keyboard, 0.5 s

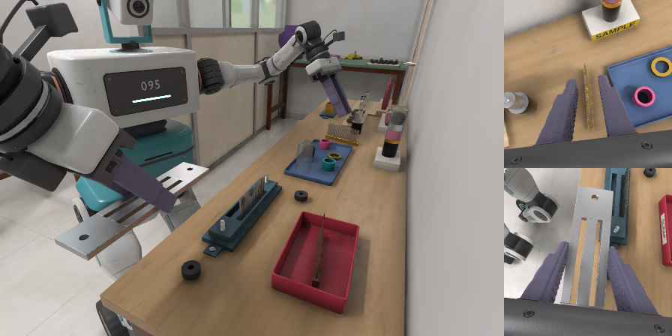R -134 202 312, 28 79 55, 89 0 -45, 51. L 285 227 832, 45 81 -38, -63 -1 -77, 28. Base. Camera 326, 1 45 89, 100 -2 0

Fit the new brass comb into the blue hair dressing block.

R> x10 L> d4 f17 w2 e2
